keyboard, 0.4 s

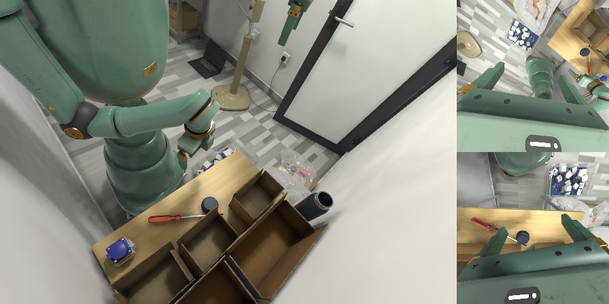R 6 548 354, 2 100 8, 53 -8 85, 110. L 223 256 594, 0 100 0, -44 0 -90, 110. Base. Camera 1461, 16 82 55, 98 -20 0

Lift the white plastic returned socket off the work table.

R> d1 B 11 -6 0.0
